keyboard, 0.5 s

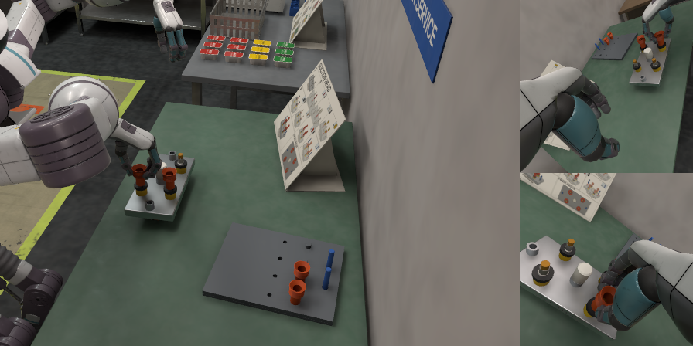R -279 831 1121, 1 100 0, 100 -1 -4, 23, tips 21 33 153, 34 76 154, 8 78 154. L -257 677 1570, 0 100 0, -62 0 78, 50, tips 21 -23 153, 30 -93 155, 6 -94 154. Base. Camera 981, 4 59 81, 100 -6 0

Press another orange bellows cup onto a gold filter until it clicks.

R> r5 s1 z4 thumb -3 -31 9 index 3 17 5 middle 1 16 5 L> x1
